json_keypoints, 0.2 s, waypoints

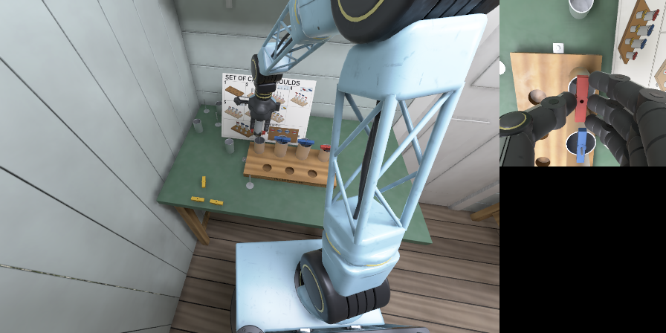R 631 133 142, 9 4 -99, 97 -22 8, 11, tips 0 -19 176, 30 15 178, 0 15 178, -30 14 179. Base. Camera 12 200 745, 58 -3 -82, -5 -100 0
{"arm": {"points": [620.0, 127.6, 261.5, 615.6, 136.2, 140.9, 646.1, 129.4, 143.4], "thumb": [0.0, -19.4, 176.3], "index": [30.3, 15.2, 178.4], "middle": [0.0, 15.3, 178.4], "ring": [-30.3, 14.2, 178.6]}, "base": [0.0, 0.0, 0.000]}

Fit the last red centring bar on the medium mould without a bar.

{"arm": {"points": [622.3, 122.0, 251.0, 623.4, 128.8, 130.8, 642.8, 124.5, 132.3], "thumb": [0.0, -12.7, 174.3], "index": [30.3, 12.2, 177.3], "middle": [0.0, 10.9, 176.9], "ring": [-30.3, 12.1, 178.3]}, "base": [0.1, 0.0, 0.000]}
